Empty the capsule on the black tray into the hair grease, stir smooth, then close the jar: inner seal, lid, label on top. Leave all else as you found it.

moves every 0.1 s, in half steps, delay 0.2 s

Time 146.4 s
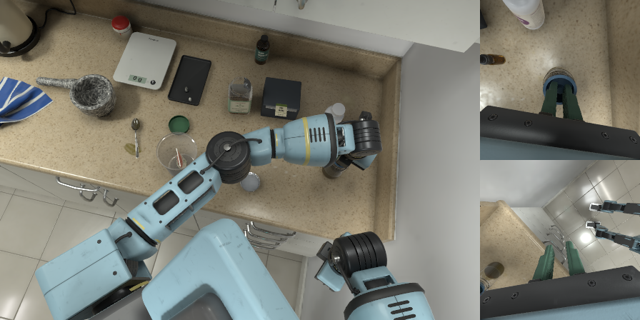C569 R562700257506600496439500421022e566621186 L586718333513598517581500442011e502670314

hold
hold
hold
hold
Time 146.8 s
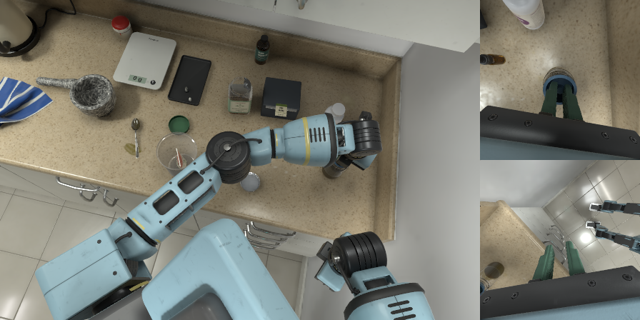C569 R562700257506600496439500421022e566621186 L586718333513598517581500442011e502670314

hold
hold
hold
hold
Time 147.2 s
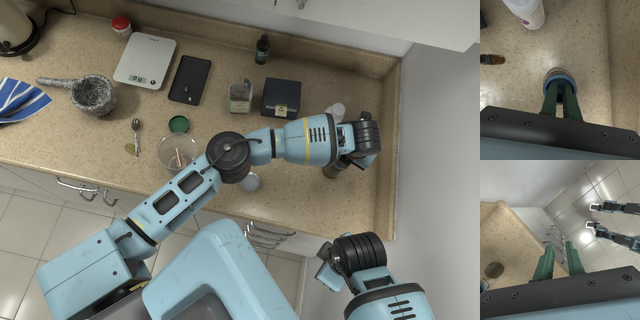C569 R562700257506600496439500421022e566621186 L586718333513598517581500442011e502670314

hold
hold
L500502500499500502500
L498500499498500503500
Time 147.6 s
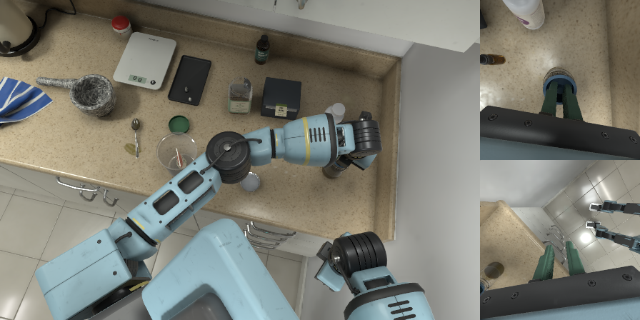C569 R562700257506600496439500421022e566621186 L586718333513598517581500442011e502670314

L498500499495500504500
L498498499492500504500
L498496499491500506500
L499498497494500506500
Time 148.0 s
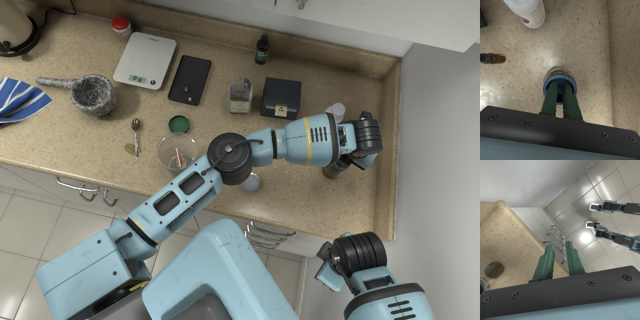C569 R562700257506600496439500421022e566621186 L586718333510598514581500442011e504670312

hold
L500498500499500502500
L500498500
hold
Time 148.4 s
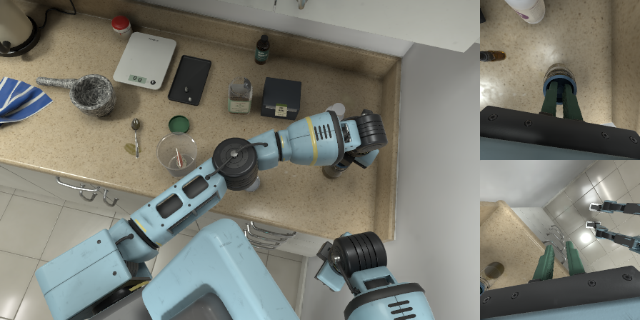C569 R562700257506600496439500421022e566621186 L585717333507599511581500442011e506670309

hold
hold
hold
hold
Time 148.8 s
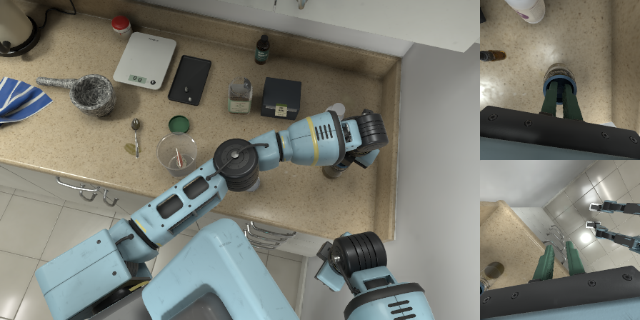C569 R562700257506600496439500421022e566621186 L585717332507599510581501442011e507669309

hold
hold
hold
hold
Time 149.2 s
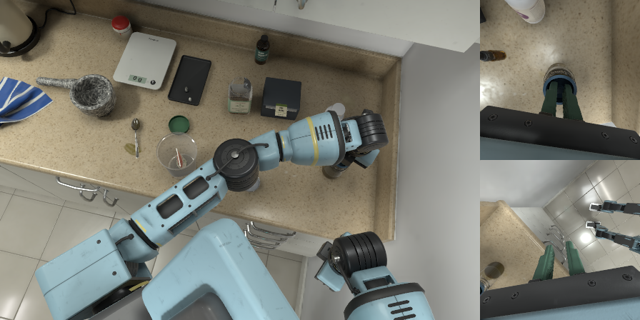C569 R562700257506600496439500421022e566621186 L585717332507599511581501442011e507669309

hold
hold
hold
hold
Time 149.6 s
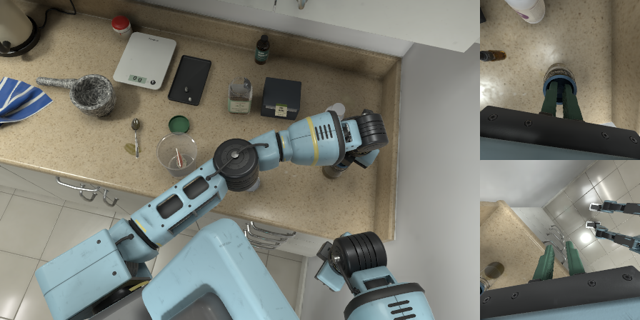C569 R562700257506600496439500421022e566621186 L585717332507599511581501442011e507669309

hold
hold
hold
hold
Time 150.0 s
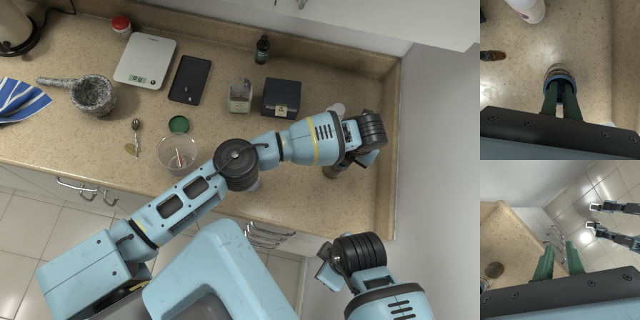C569 R562700257506600496439500421022e566621186 L585717332507599511581501442011e507669309

hold
hold
hold
hold
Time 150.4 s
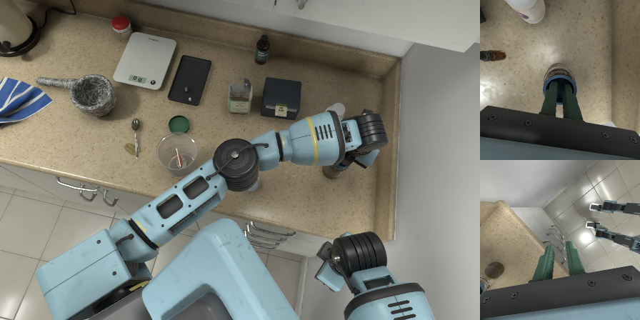C569 R562700257506600496439500421022e566621186 L585717332507599511581501442011e507669309

hold
hold
hold
hold
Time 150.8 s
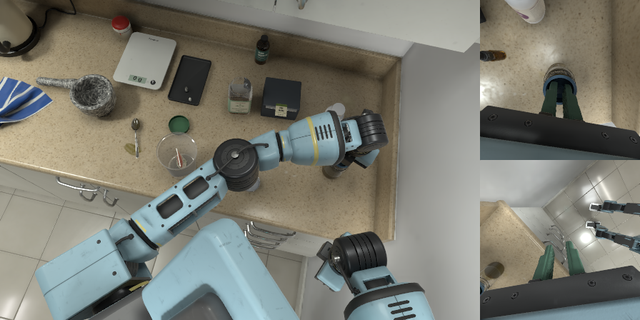C569 R562700257506600496439500421022e566621186 L585717332507599511581501442011e507669309

hold
hold
hold
hold
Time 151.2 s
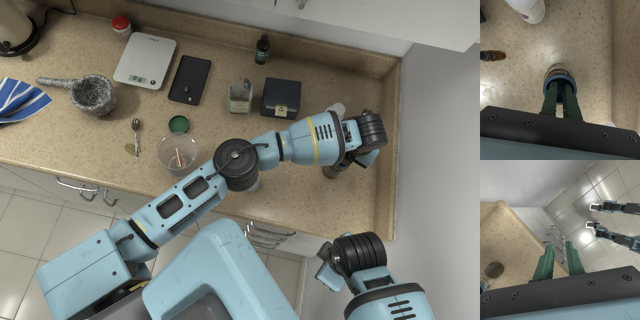C569 R562700257506600496439500421022e566621186 L585717332507599511581501442011e507669309

hold
hold
hold
hold
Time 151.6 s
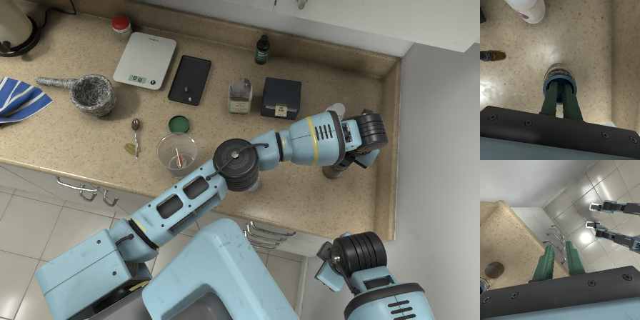C569 R562700257506600496439500421022e566621186 L585717332507599511581501442011e507669309

hold
L500502500
L500504500
L499506502
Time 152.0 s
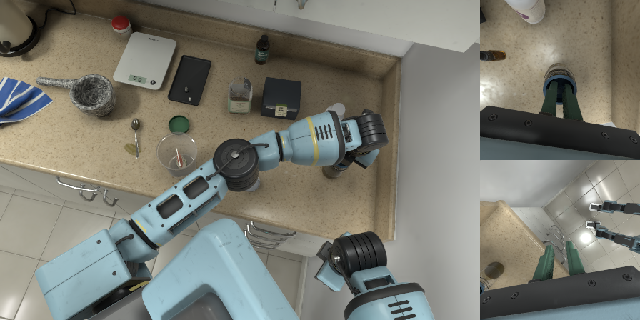C569 R562700257506600496439500421022e566621186 L585717332507599511581501442011e507670309

L499506502
L500508500
L500510500
L500510500
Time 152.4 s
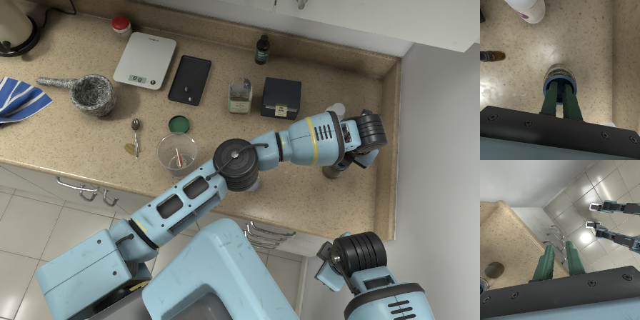C569 R562700257506600496439500421022e566621186 L585718333507599511581501442011e507670309

L500512500
hold
L500500500
hold
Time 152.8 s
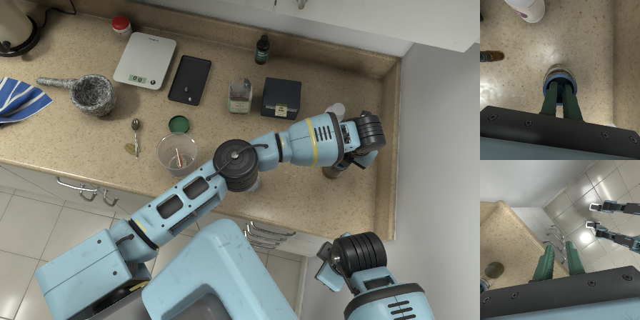C569 R562700257506600496439500421022e566621186 L585719333507599511581500442011e507671309

hold
hold
hold
hold
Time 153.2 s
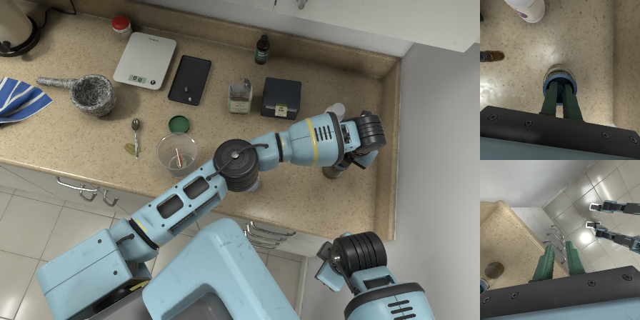C569 R562700257506600496439500421022e566621186 L585719333507599511581501442011e507671309

hold
hold
hold
hold
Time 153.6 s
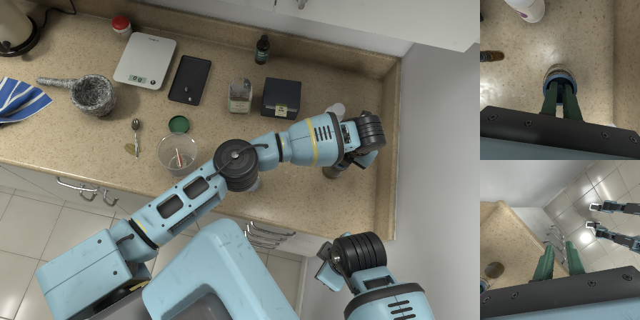C569 R562700257506600496439500421022e566621186 L585719333507599511581501442011e507671309

hold
hold
hold
hold
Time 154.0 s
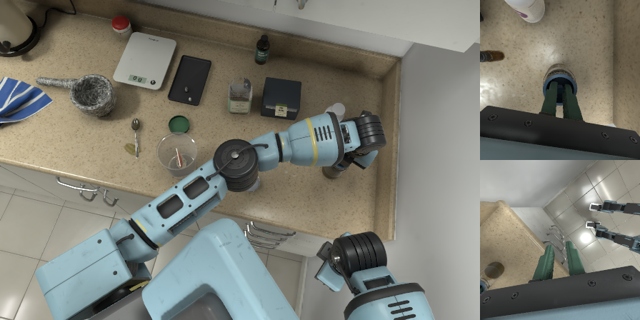C569 R562700257506600496439500421022e566621186 L585719333507599511581501442011e507671309

hold
hold
hold
hold
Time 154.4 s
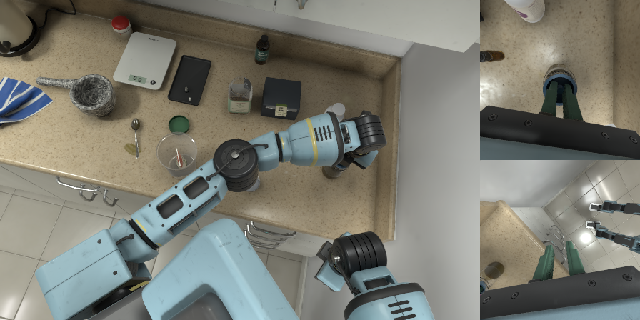C569 R562700257506600496439500421022e566621186 L585719333507599511581501442011e507671309

hold
hold
hold
hold
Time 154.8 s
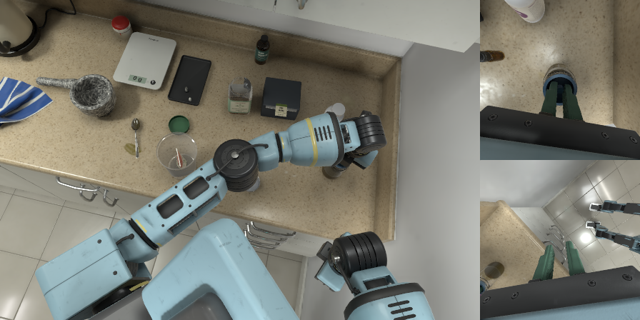C569 R562700257506600496439500421022e566621186 L585719333507599511581501442011e507671309

hold
hold
hold
hold
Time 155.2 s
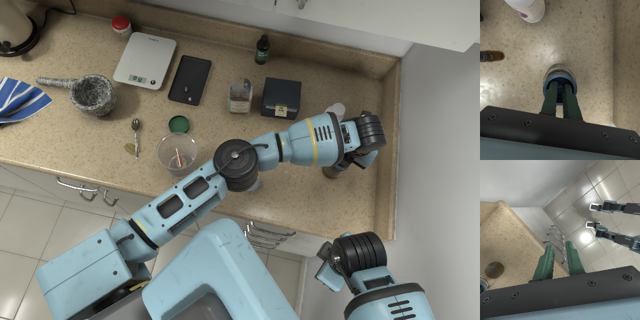C569 R562700257506600496439500421022e566621186 L585719333507599510581501442011e507671309

hold
hold
hold
hold
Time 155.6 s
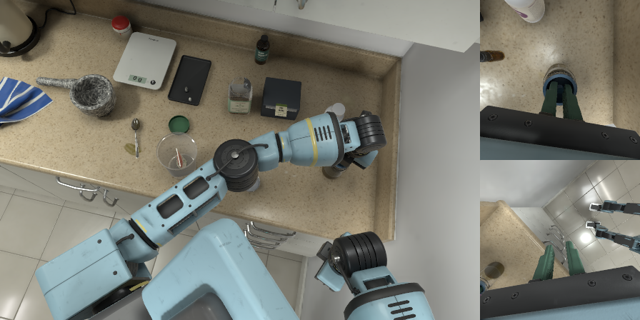C569 R562700257506600496439500421022e566621186 L585719333507599511581501442011e507671309

hold
hold
hold
hold
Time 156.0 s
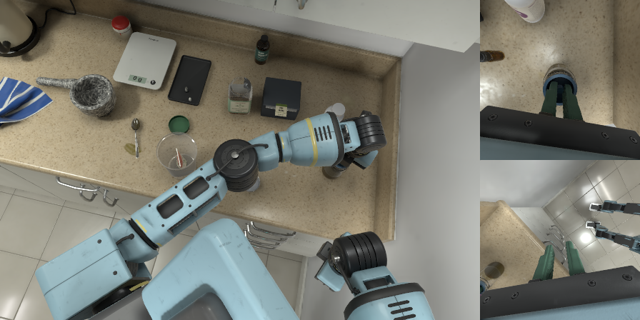C569 R562700257506600496439500421022e566621186 L585719333507599511581501442011e507671309

L500500500500500500505
hold
hold
hold
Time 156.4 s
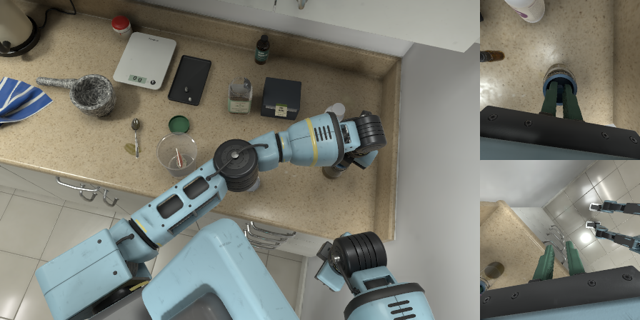C569 R562700257506600496439500421022e566621186 L585719333507599511581501442016e507671309

L500496500
L500474500
L500452500
L500442500
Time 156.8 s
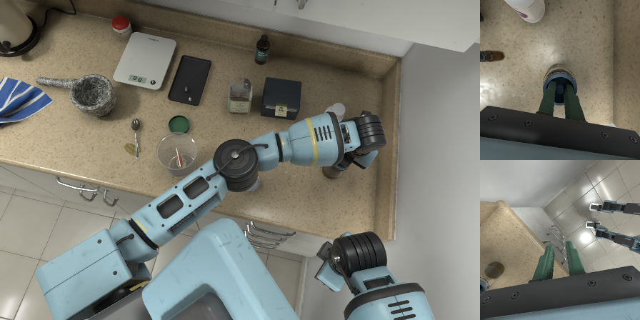C569 R562700257506600496439500421022e566621186 L585718333507599510581501442016e507670309

L500448500
L501468498
hold
hold
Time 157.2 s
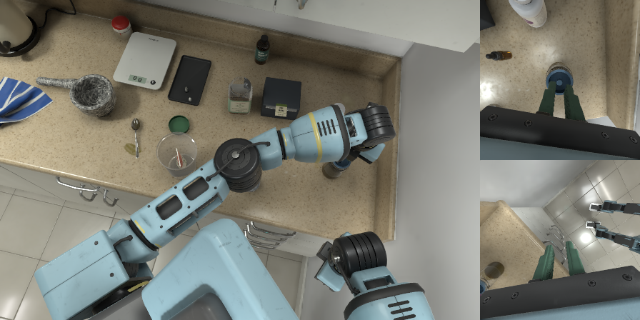C569 R562700257506600496439500421022e566621186 L586707333507599510581500442016e508664306

hold
hold
hold
hold
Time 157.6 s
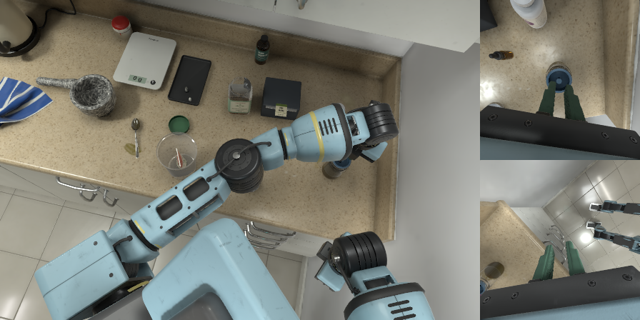C569 R562700257506600496439500421022e566621186 L586707333507599510581501442016e508664306

hold
B500503506
B500509520
B500517539
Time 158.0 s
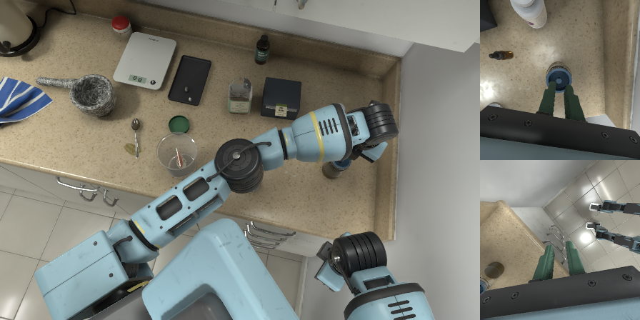C569 R562700258506600496439500420022e566621187 L585707333507599511582501442016e507664307

B499523553
B499526559
B499525557
B500520546
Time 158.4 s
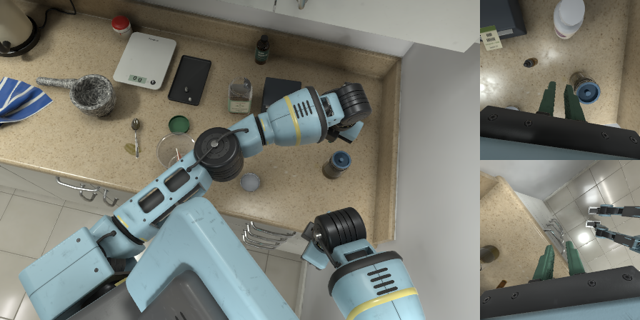C569 R549700275506600497449500414022e561621208 L563707353505599511588501452016e486664319

B500512529
B500504511
hold
hold
